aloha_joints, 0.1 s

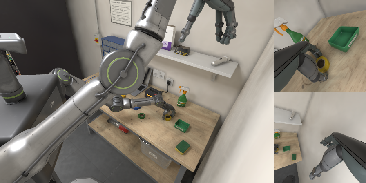R joints 123 9 33 14 -115 25, 710 23 821, 0 0 -100, 100 0 0, 114, tips 18 -13 147, 25 124 148, 5 125 149, -15 125 145, -33 123 122. L joints 40 21 54 6 -59 23, 830 420 21, 1 0 -100, -94 -35 -1, 74, tips 18 -10 148, 28 -102 149, 7 -102 149, -12 -48 79, -26 -46 71. Torso joints 908. Camera 439 -445 957, 10 80 -59, 99 -11 2
[0.698, 0.360, 0.944, 0.109, -1.033, 0.399, 0.65, 0.018, -0.010, 0.148, 0.028, -0.102, 0.149, 0.007, -0.102, 0.149, -0.012, -0.048, 0.079, -0.026, -0.046, 0.071, 2.141, 0.154, 0.580, 0.243, -2.005, 0.437, 1.00, 0.018, -0.013, 0.147, 0.025, 0.124, 0.148, 0.005, 0.125, 0.149, -0.015, 0.125, 0.145, -0.033, 0.123, 0.122, 0.908]

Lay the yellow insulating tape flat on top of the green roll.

[0.697, 0.359, 0.943, 0.110, -1.037, 0.389, 0.49, 0.018, -0.021, 0.148, 0.028, -0.092, 0.149, 0.007, -0.092, 0.149, -0.013, -0.048, 0.078, -0.025, -0.047, 0.071, 2.141, 0.154, 0.581, 0.243, -2.005, 0.437, 1.00, 0.018, -0.013, 0.147, 0.025, 0.124, 0.148, 0.005, 0.125, 0.149, -0.015, 0.125, 0.145, -0.033, 0.123, 0.122, 0.908]
